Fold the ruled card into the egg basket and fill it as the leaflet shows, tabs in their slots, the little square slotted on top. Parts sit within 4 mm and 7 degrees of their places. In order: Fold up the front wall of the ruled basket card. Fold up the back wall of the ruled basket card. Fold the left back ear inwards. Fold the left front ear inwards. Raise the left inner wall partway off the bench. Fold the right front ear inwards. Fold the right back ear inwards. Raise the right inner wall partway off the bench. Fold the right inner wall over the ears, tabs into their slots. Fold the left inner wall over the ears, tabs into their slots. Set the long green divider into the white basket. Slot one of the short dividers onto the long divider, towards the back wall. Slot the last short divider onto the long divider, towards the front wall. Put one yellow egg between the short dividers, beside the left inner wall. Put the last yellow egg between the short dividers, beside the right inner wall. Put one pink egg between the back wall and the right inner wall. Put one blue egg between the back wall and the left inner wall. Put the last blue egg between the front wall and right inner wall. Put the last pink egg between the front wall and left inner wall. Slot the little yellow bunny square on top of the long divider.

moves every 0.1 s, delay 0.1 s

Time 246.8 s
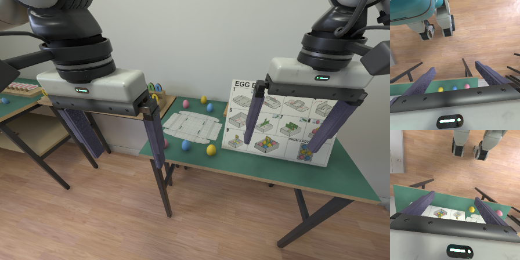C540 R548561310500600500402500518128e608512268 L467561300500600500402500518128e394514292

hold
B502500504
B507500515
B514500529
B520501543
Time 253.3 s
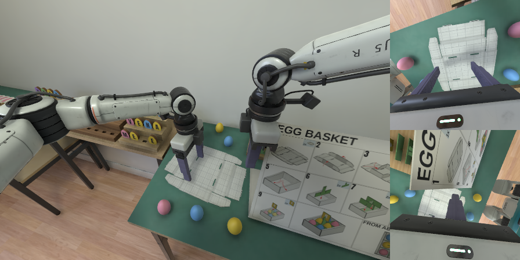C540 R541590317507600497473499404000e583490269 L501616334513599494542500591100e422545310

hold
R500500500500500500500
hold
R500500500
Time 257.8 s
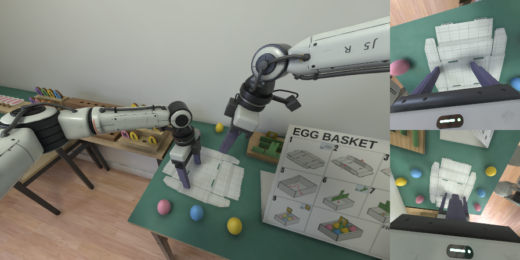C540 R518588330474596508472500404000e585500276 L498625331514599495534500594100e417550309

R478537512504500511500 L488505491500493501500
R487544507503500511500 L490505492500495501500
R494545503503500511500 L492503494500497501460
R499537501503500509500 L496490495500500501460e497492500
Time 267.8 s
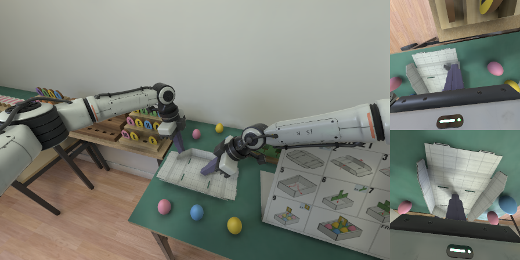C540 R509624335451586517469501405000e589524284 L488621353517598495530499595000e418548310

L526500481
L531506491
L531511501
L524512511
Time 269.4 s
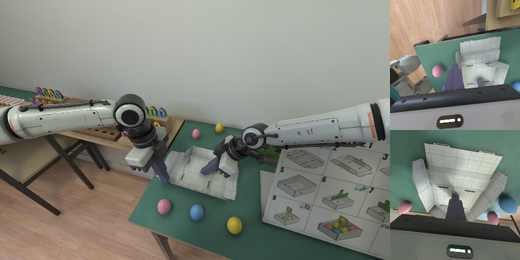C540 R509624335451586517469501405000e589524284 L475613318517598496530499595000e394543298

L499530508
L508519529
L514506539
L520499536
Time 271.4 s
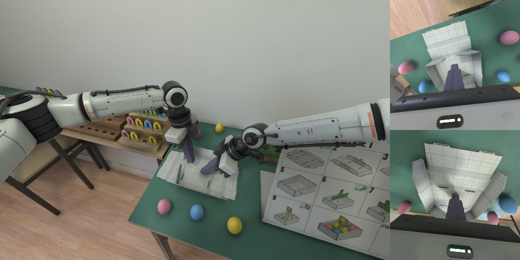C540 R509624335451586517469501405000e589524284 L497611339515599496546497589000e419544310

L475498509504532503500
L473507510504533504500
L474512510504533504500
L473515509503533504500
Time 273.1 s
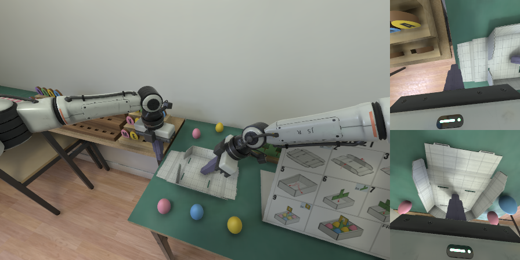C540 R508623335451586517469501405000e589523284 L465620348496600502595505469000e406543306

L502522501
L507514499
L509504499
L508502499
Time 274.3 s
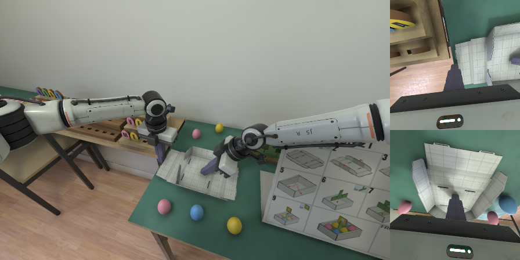C540 R508624335451586517469501405000e589524285 L465624348494600502595506469000e407545306

L501512501
L508507499
L509500499
L508494499
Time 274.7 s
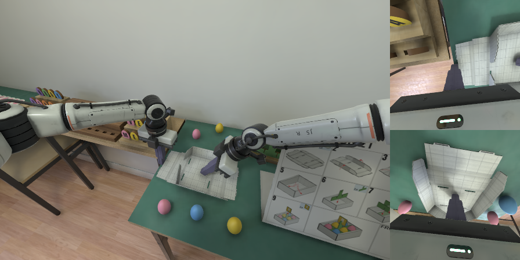C540 R509624335451586517469501405000e589524284 L466626348494600502595507469000e409546306

L508486499
L511481498
L514480497
L519480496
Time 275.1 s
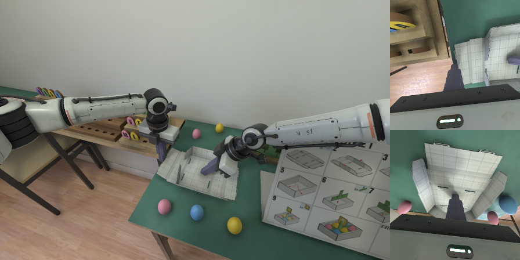C540 R509624335451586517469501405000e589524284 L469619347493600502595507470000e410543307

L524480494
L529482492
L532485491e519490508
L534488491
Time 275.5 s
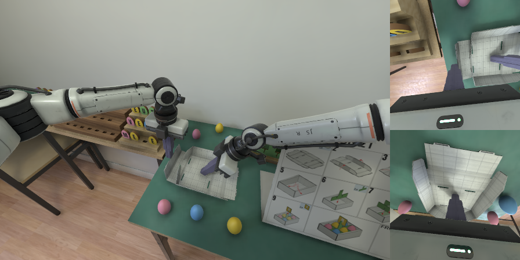C540 R509624335451586517469501405000e589524284 L480610344494600502595506469000e416539310

L531488492
L522482495
L512482498
L504490501
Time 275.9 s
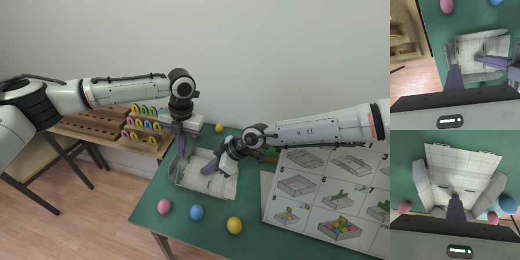C540 R508624335451586517469501405000e589524284 L489603341495600502595506469000e423536312

hold
L500502502
hold
L501503501497493499500
L504503499493480496500
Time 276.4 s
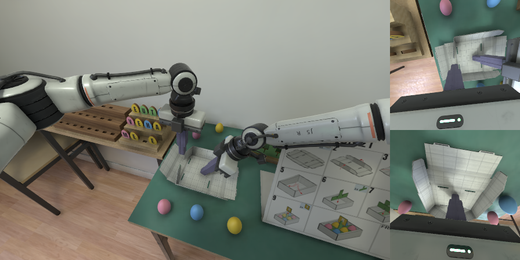C540 R508624335451586517469501405000e589524284 L490602340495600502595505470000e423536312

L506504498490470494500
L507504498489466493500e494507499
L507503498489466493500e491505498
L507503499489466493500
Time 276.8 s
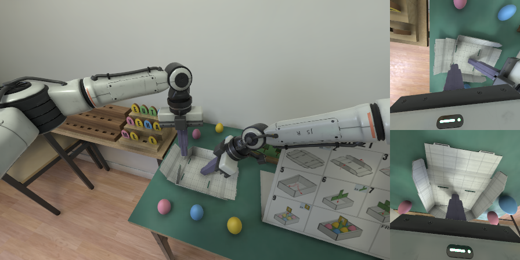C540 R508624335451586517469501405000e589524284 L492603339507599488599495515000e421539311

L508503499489466493500
L508503500489466493500
L508503500489466493500
L508502501489466493500e480508492
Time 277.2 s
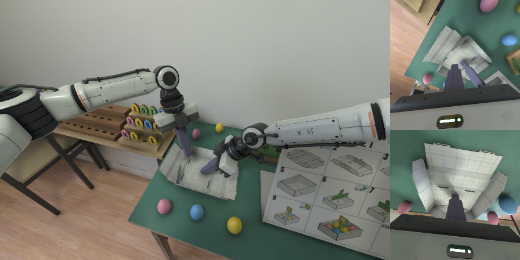C540 R508624335451586517469501405000e589523284 L496603338526595480578492563000e415543309

L508502501489466493500e479507491
L508502501489466492500e478507490
L507511502490473494500e483510491
L503529502495486497500e493514495
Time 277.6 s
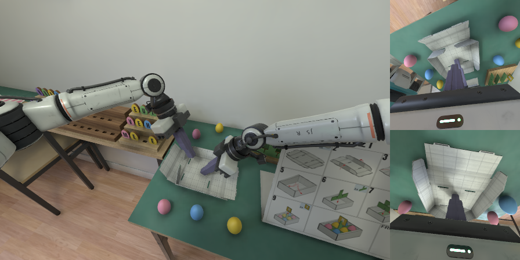C540 R509624335451586517469501405000e589524284 L499604337545588484537498593000e406547305

L501543502e499517497
L500547502
R502510498 L500543502
R502493498 L500536502
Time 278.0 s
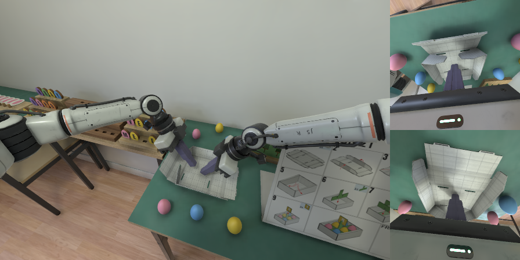C540 R508624335451586517469501405000e589523284 L500621337548587485530500595000e407555304

R504476489498500496500 L500524501500500500500
R508465472498500492500 L499521500
R513474457496499487500
R514489451494499485500
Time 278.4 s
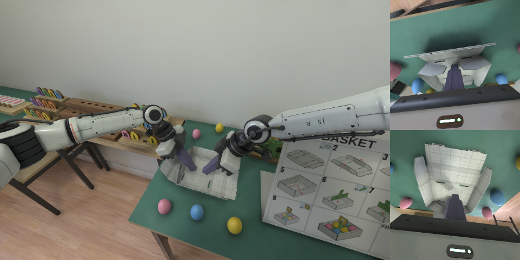C540 R511614326459590514469501405000e586505279 L500624338549586485530500595000e407556304

R515498451494500485500
R516501451494500485500
R513509461495500488500
R507526482497500493500
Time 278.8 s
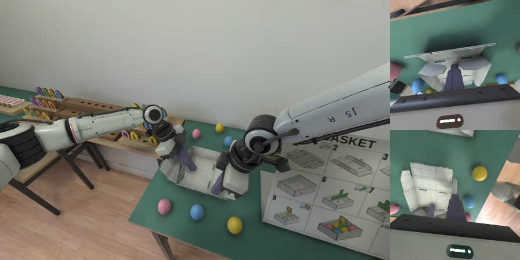C540 R517612306478597508469501405000e577492274 L500624338549586485530500595000e407556304

R506530507
R510519529
R511506540
R504500540
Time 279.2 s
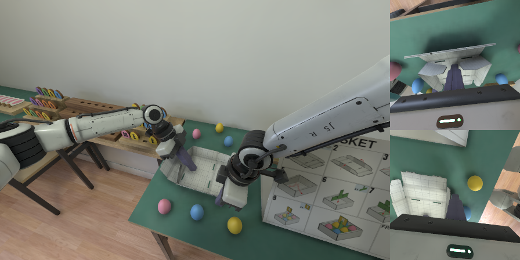C540 R521621309484598506470501405000e574498279 L500624338549586485530500595000e407556304

R493498536
R482497531
R474499523
R468505513
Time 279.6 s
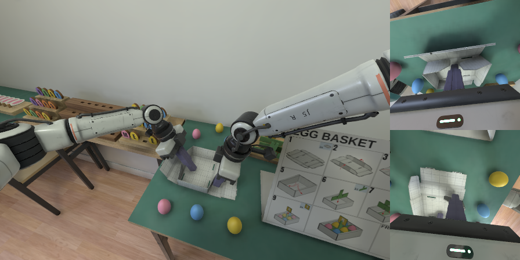C540 R517619322484598506470501405000e571505283 L500624338549586485530500595000e407556304

R470511502
R478513492
R490510496
R504506514
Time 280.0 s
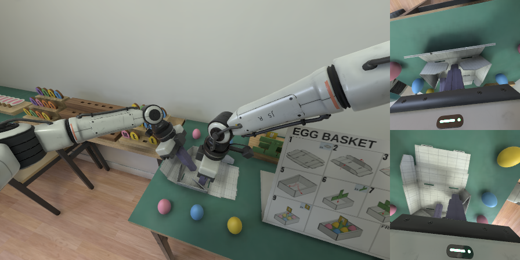C540 R505623321484599506470501405000e562507285 L500624338549586485530500595000e407556304

R513502530
R515498535
R512497529
R507500515
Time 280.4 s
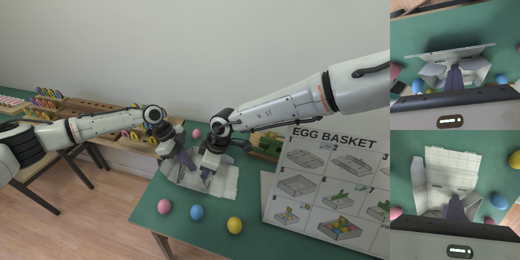C540 R510622333484598506470501405000e566513287 L500624338549586485530500595000e407556304

hold
hold
hold
hold
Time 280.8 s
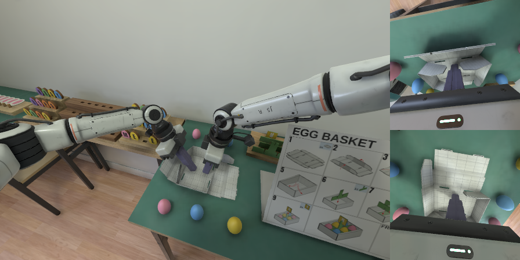C540 R511622334484598506470501405000e566514287 L500624338549586485530500595000e407556304

hold
R500503504
hold
R500503503
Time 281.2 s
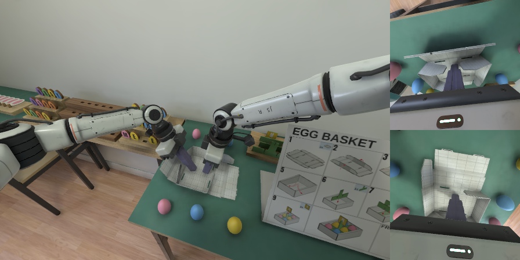C540 R511623335484598506470501405000e566514288 L500624338549586485530500595000e407556304

hold
R500502502
hold
R509491509
R525471522
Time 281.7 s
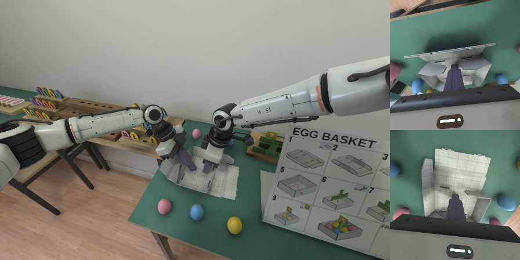C540 R512621336484598506470501405000e567514287 L500624338549586485530500595000e407556304

R536468532
R538484534e523515501
R538499533e520526504
R540504533e513525504
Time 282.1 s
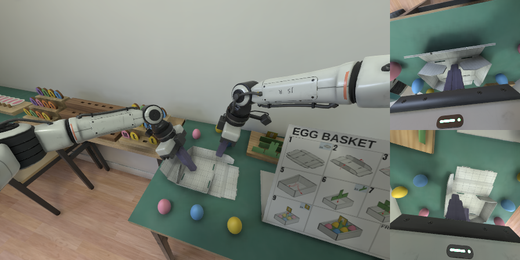C540 R528612349483598506470501405000e577518287 L500624338549586485530500595000e407556304

R530512526e507527505
R514528513
R500531493
R491518474
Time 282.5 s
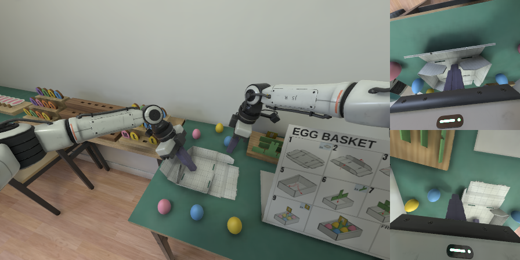C540 R535620354483598506470500405000e579527288 L500624338549586485530500595000e407556304

R486505467
R480501469
R474499479
R468497490
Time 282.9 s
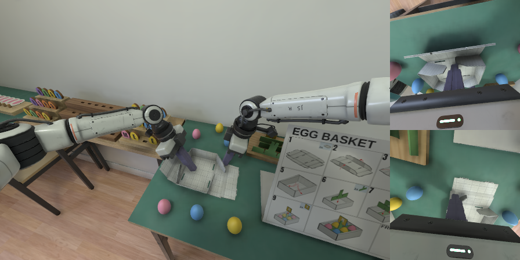C540 R527620341484598507469502405000e581519286 L500624338549586485530500595000e407556304

R467501502
R469507513
R476511519
R488512523
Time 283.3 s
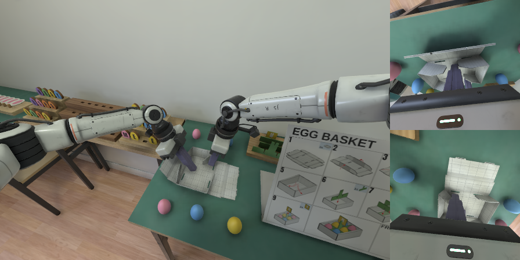C540 R514622344484599506470501405000e570524290 L500624338549586485530500595000e407556304

R496510511
R496507488
R494502472
R494498467
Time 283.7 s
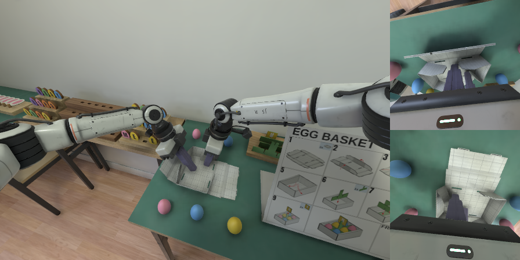C540 R512624340484598506470501405000e570523290 L500624338549586485530500595000e407556304

R495491474
R497481488
R501474499499494499500
R504472501500482497500
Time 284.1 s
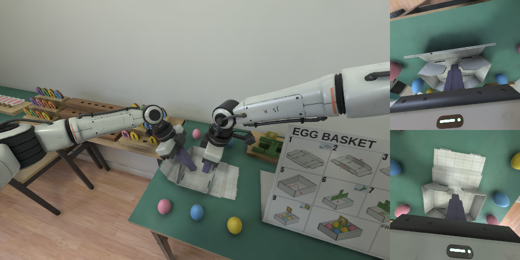C540 R510617333484598507470502404000e571516287 L500624338549586485530500595000e407556304

R511478499502473495500
R520488497502469494500
R525499495501468494500
R527508495501468494500
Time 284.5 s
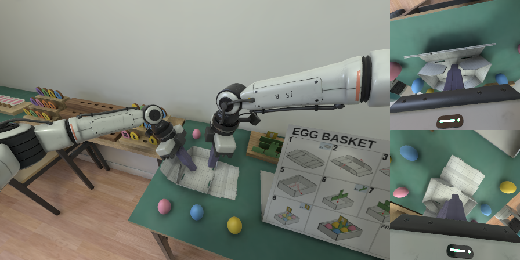C540 R518609331490599504517505402000e577512285 L500624338549586485530500595000e407556304

R527513494501467495500
R527515494500467495500
R527514494499467495500
R527514494499467495500
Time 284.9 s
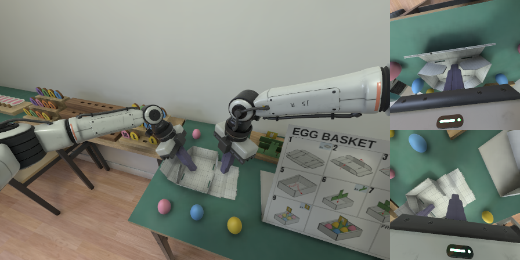C540 R530614328497600501562503422000e584515284 L500624338549586485530500595000e407556304

R527514494499468495500
R526514494498468495500
R523513496498471496500
R518511497498478497500
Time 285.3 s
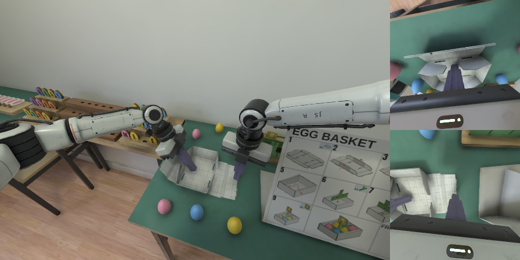C540 R541619324503600500591497459000e590518283 L500624338549586485530500595000e407556304

R511507499498487498500
hold
hold
hold
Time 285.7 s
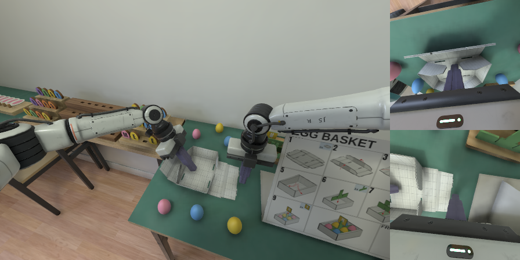C540 R543621324505600499595495470000e591519282 L500624338549586485530500595000e407556304

R501513502
R500523502
R495518503
R491507505
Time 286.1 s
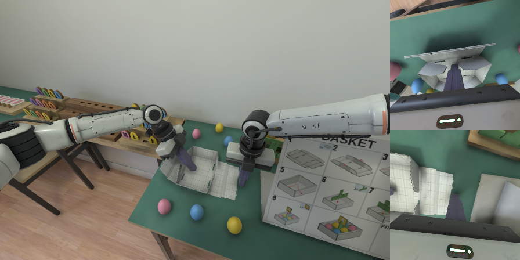C540 R543626324505600499595494469000e590522284 L500624338549586485530500595000e407556304

R491502505
R494500504
R494496504
R494493504
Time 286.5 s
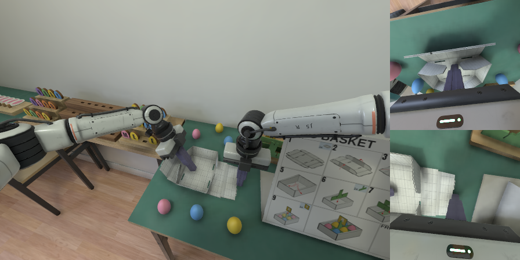C540 R542625324507600498595493469000e588522284 L500624338549586485530500595000e407556304

R492491504e498492499
R493491504
R499498502
R506506500
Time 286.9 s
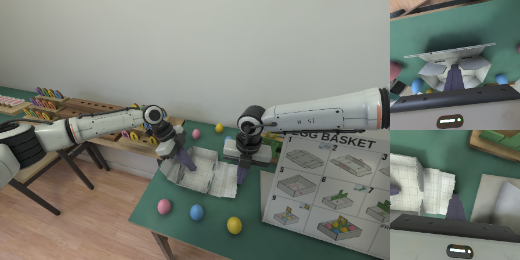C540 R542623324506600498595494469000e589520284 L500624338549586485530500595000e407556304

R506512500
R502513501
R496509503
R492503505
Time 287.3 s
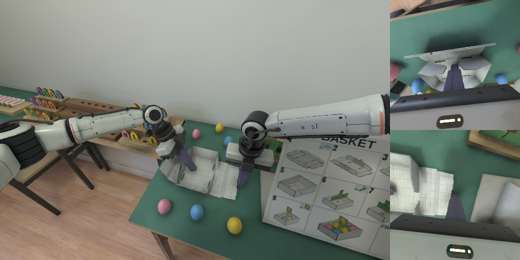C540 R543626324505600499595495469000e589522284 L500624338549586485530500595000e407556304

R491496505
R492489505
R490482505
R487480506
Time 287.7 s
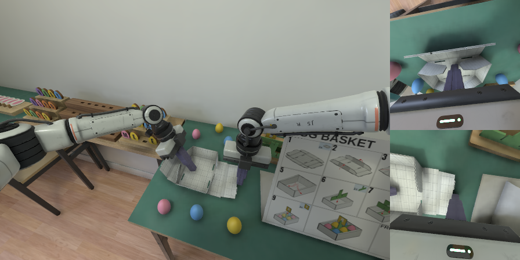C540 R541622325506600498595493469000e588520284 L500624338549586485530500595000e407556304

R483479508
R478479509
R473481511
R470484512
